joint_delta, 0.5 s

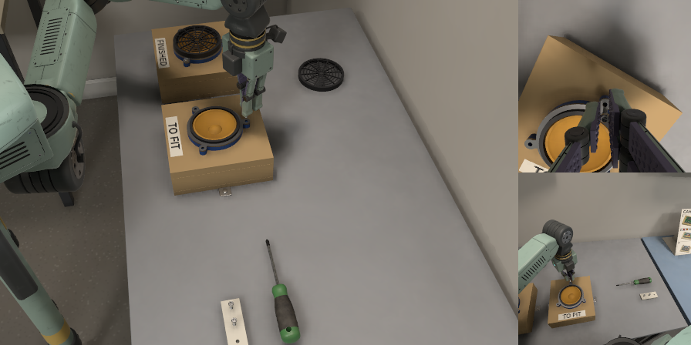R joints -55 106 69 118 66 101 -71, 610 -54 130, 0 0 -100, 4 -100 0, 8. Torso joints 617. Base. Camera 124 -688 873, 40 50 -77, 78 -63 0

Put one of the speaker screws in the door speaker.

R505504510504507499493498 B500500500
